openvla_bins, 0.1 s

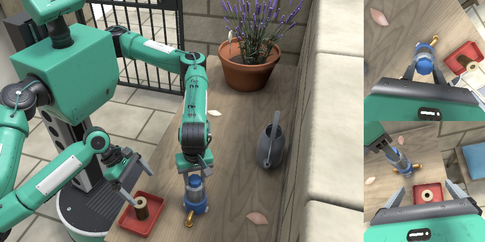R -128 207 961, 58 73 36, -36 62 -70, 110. L 42 195 1005, 5 75 67, -98 17 -13, 44. Camera 974, -5 -75 -66

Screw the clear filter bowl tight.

128 128 128 128 128 128 255 128 128 128 128 128 128 80
